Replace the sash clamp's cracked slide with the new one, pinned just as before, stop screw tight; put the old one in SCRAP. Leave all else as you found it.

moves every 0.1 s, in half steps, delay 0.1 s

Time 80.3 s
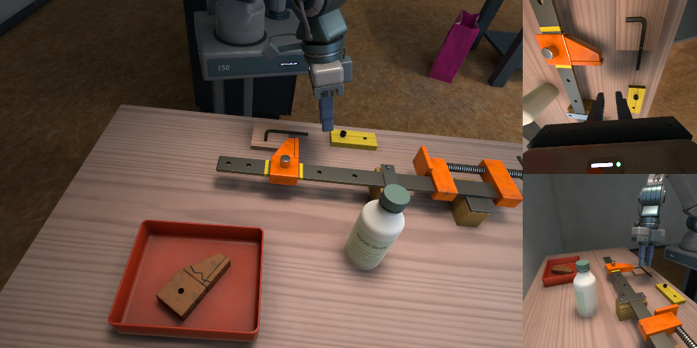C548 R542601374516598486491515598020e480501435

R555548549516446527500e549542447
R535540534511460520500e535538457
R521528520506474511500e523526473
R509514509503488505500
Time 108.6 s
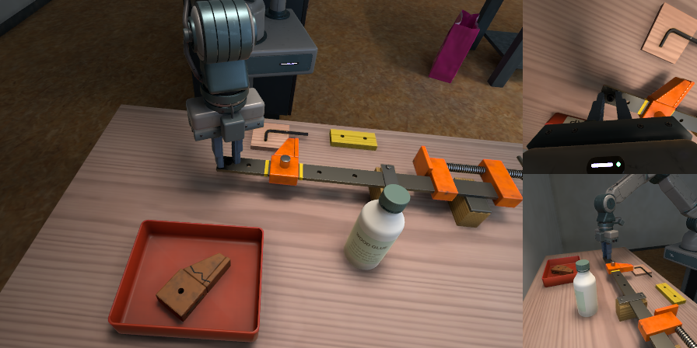C548 R492606351501600500589499546019e470510428

R502500500500376500500
R500500500498376500500e462522498
R500500500498376500500
R500500500498376502500
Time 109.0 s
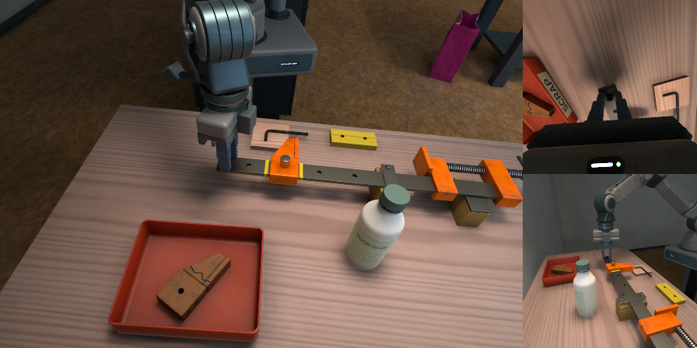C548 R492605351501600500509500600019e460516427

R502500500498376502500e464526494
R502500502500376502500
R498500500500384500500
R500500500500426500500
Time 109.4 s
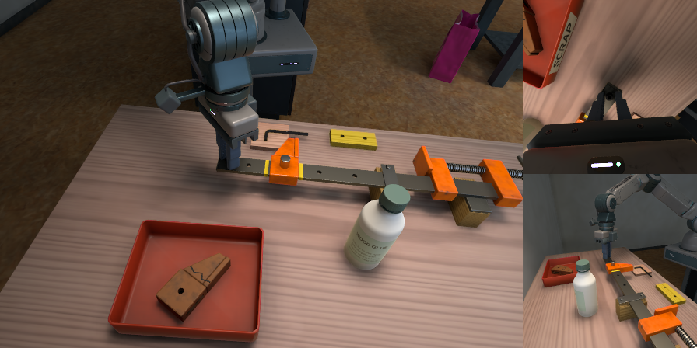C548 R492605351500600500436500577019e455520426

R500500502498470500500
hold
R500498500500500500500
hold
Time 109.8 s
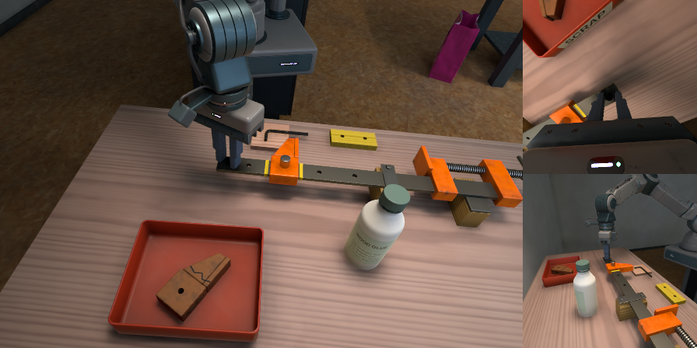C548 R492605351501600499414501551019e453521426

hold
R500500500500500500489
hold
hold
